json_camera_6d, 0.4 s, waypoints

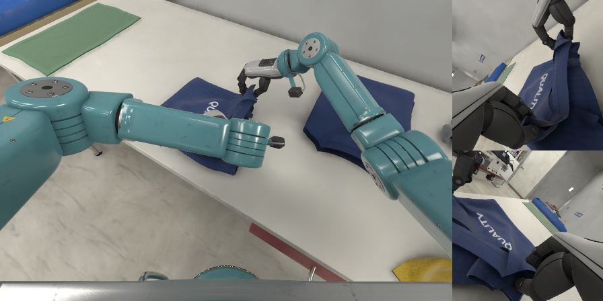R 68 -170 643, -18 43 88, -87 -49 7, 6, tips 16 38 123, 21 59 124, 4 59 124. L -33 -23 548, -18 42 89, 41 85 -33, 0, tips 15 -41 123, 21 -56 125, 4 -56 124. Base. Head 0 57. Camera 1329, 0 -54 -84
{"right": {"position": [0.068, -0.170, 0.643], "rotation": [-0.462, 0.757, -0.463, -0.869, -0.490, 0.065], "gripper": 0.006, "thumb": [0.016, 0.038, 0.123], "index": [0.021, 0.059, 0.124], "middle": [0.004, 0.059, 0.124]}, "left": {"position": [-0.033, -0.023, 0.548], "rotation": [0.895, -0.307, 0.324, 0.411, 0.852, -0.326], "gripper": 0.000, "thumb": [0.015, -0.041, 0.123], "index": [0.021, -0.056, 0.125], "middle": [0.004, -0.056, 0.124]}, "base": [0.000, 0.000, 0.000], "head": [0.001, 1.000]}

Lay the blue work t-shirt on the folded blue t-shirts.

{"right": {"position": [0.065, -0.175, 0.639], "rotation": [-0.463, 0.758, -0.461, -0.863, -0.504, 0.038], "gripper": 0.000, "thumb": [0.016, 0.047, 0.120], "index": [0.021, 0.051, 0.121], "middle": [0.004, 0.055, 0.123]}, "left": {"position": [-0.037, -0.028, 0.543], "rotation": [0.892, -0.295, 0.343, 0.405, 0.859, -0.313], "gripper": 0.000, "thumb": [0.016, -0.052, 0.119], "index": [0.021, -0.047, 0.122], "middle": [0.004, -0.054, 0.123]}, "base": [0.000, 0.000, 0.000], "head": [0.001, 1.000]}
